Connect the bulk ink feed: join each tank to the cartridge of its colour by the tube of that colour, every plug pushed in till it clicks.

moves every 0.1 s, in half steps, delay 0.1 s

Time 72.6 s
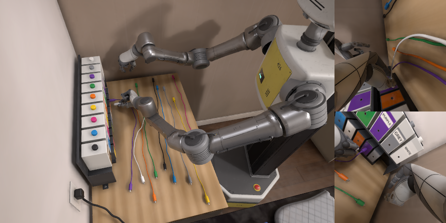C553 R451713487494597525403500478009t516533634i517568635m507548580r489543571e556698500 L446728440416555504494499400000t516461635i517440637m507451568r489453560e534673346

L505388495486486498500t503475490i504525490
L522398489484486498500t503472489i505527488e475356507
L553420481482486497500t504470487i506530486e486370502
L580456475482486497500t504467486i505533484e495404493
Re498498498 L597494471482486497500t504467485e501448494
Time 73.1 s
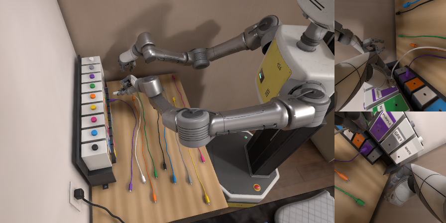C553 R451713487494597525403500478009t516533634i517568635m507548580r489543571e556698500 L450703437417555488505486401000t517461635i518440637m507451567r489453560e527638344

L585534470484484498500t504467486e500490502
L557566468484484498500t504467486
L512582469484486498500t504467486
L467586477484488498500t504470488i506529487
L436576481488490498500t503473489i505526488
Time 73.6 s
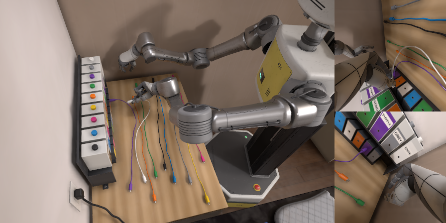C553 R451713487494597525403500478009t516533634i517568635m507548580r489543571e556698500 L466712429420553471517473405000t517461635i517440637m507452567r489453560e527636344

L430560484492492499500t503471488i505528487
L436542485496496499500t504468486i506531485e499534532
L443524486t504467486i506532485
L459510488t504467486
L481502493t504467486
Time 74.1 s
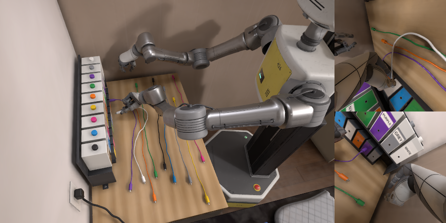C553 R451713487494597525403500478009t516533634i517568635m507548580r489543571e556699500 L451726424423551462522466409000t517461635i518440637m507452567r489453560e526645353

Lt504470488i506529487
L502496500t503478492i504521492
Lt502482494i503517494
Lt502482494
Lt502482494i499518493
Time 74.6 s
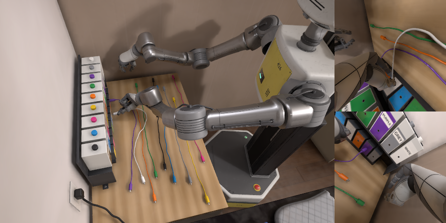C553 R451713487494597525403500478009t516533634i517568635m507548580r489543571e556699500 L447727423423552463522466408000t517461635i522440637m507452567r489453560e526646353

L496496499501512496500t502482494
L490492499501526492500t502482494
L488490496501524494500t502480494i502519493
L491494495t503478492i503523491
L489498494t503475491i504526490
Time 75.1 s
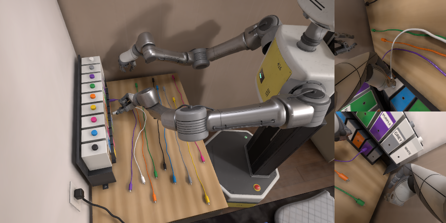C553 R451713487494597525403500478009t516533634i517568635m507548580r489543571e556698500 L446726424421555472509466406000t517461635i518439637m507452567r489453560e526644350

L487500494t503472489i505528488
L485500492t504470488i506532486
L483500490t504468486i507534484
Lt504468486
Lt504468486
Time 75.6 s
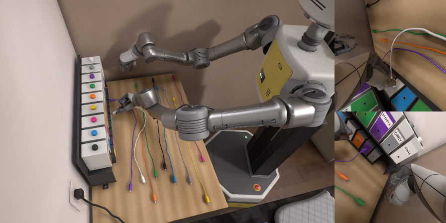C553 R452712487494597525403499478009t516533634i517568635m507548580r489543571e556698500 L445726424421555473508466406000t517460635i517438637m507452567r489453560e526644351

Lt504468486
Lt504468486
L485500490t504468486
L497500493t504468486
L508500497t504468486
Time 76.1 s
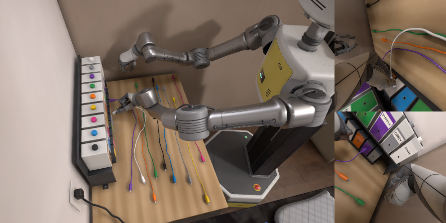C553 R452713487494597525403499478009t516533634i517568635m507548580r489543571e556698500 L445726424421555473508466406000t517459635i517438637m507452567r489453560e526644351

L510502497500500500500t504468486
Lt504468486
L504500499t503474490i505527489
L502502498t502483494i503519493
L500504498t502483494
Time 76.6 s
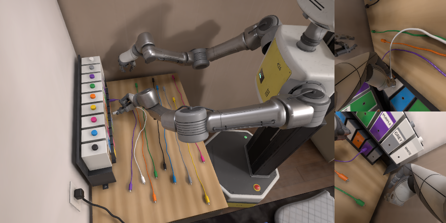C553 R451713487494597525403500478009t516533634i517568635m507548580r489543571e556699500 L446726424421555473508466406000t517460635i517439637m507452567r489453560e526644350

L497502495t502482494
L494498497t502482494
L493496495t502480494i503520493
L491498495t503477492i504523491
L491498493t503475491i505526490
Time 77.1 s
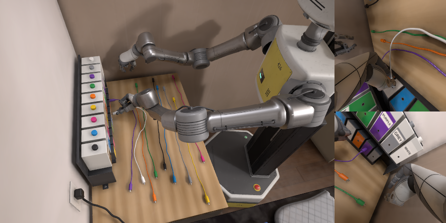C553 R452713487494597525403500478009t516533634i517568635m507548580r489543571e556698500 L446727424421555473508466406000t517460635i517439637m507452567r489453560e526645350

L491498493t503472489i505529488
Lt504470487i504532485
L491500493t504467486i506535484
Lt504467486
L493500493t504468486
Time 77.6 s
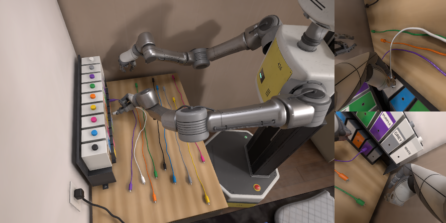C553 R452713487494597525403500478009t516533634i517568635m507548580r489543571e556698500 L446727424421555473508466406000t517459635i518438637m507452567r489453560e526645350

L501500496t504468486
L510500497t504467486
L512498500t504467486
Lt504469487i505532486
L502490502t503477492i503523491
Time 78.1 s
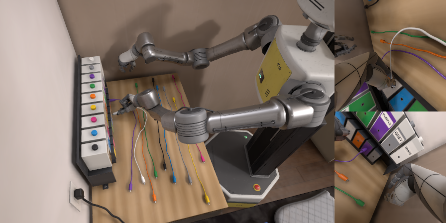C553 R451713487494597525403500477009t516533634i517568635m507548580r489543571e556698500 L447727424421555473508466406000t517461636i518440637m507452567r489453560e526645349

L497484504t502481494i502518494
L494486501t503481494
L494494499t502480493i501519493
L494498497t502479494
L492498497t502479494
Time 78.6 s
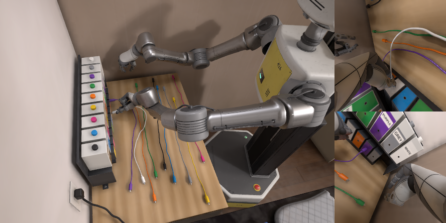C553 R451713487494597525403500478009t516533634i517568635m507548580r489543571e556699500 L446725425421555473508466406000t516462636i517441637m507452567r489453560e526643350

L491496493t503477492i504521492
L491498493t503474490i504525490
Lt504471489i505528489
Lt504469487i503531486
Lt504467486i504534484
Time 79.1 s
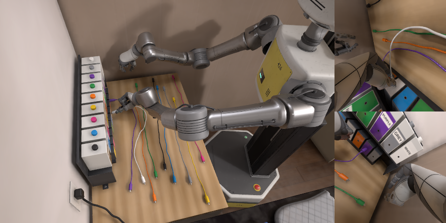C553 R452713487494597525403500478009t516533634i517568635m507548580r489543571e556698500 L445725425421555473508466406000t517460636i519440637m507452567r489453560e526643351

L493498493t505465485i506534484
Lt504465485
Lt504465485
Lt505465485
L491498491t505465485
Lt505465485
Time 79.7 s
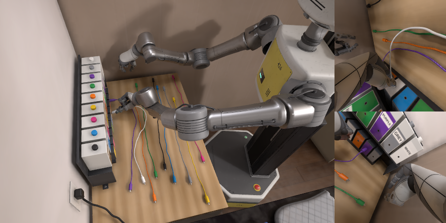C553 R451713487494597525403500478009t516533634i517568635m507548580r489543571e556698500 L445725425421555473508466406000t517461636i517440637m507452567r489453560e526643351

Lt505465485
Lt505465485
Lt505465485
Lt505465485
Lt505465485
L499500494t505465485
L508500497t505465485e499498504
L510500497t505465485
